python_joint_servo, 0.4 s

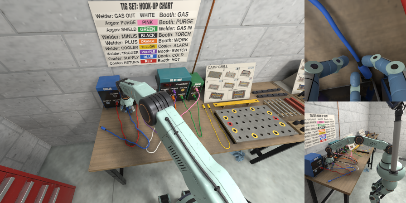R joints -26 61 47 -4 62 -20, 616 303 25, 6 2 -100, 68 73 6, 26, tips 0 -21 147, 19 11 147, -18 11 146. Torso joints 283. Base. Head -8 46. Camera 52 199 685, 69 -10 -72, -14 -99 0
arm.servo_j([-0.447, 1.067, 0.817, -0.070, 1.076, -0.350])
arm.gripper.move(0.026)
arm.move_thumb(0.000, -0.021, 0.147)
arm.move_index(0.019, 0.011, 0.147)
arm.move_middle(-0.018, 0.011, 0.146)
torso.move(0.283)
base.move(0.000, 0.000, 0.000)
head.move(-0.138, 0.803)

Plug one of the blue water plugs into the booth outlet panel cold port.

arm.servo_j([-0.446, 1.083, 0.812, -0.070, 1.064, -0.347])
arm.move_thumb(0.000, -0.022, 0.147)
arm.move_index(0.019, 0.010, 0.147)
arm.move_middle(-0.019, 0.011, 0.146)
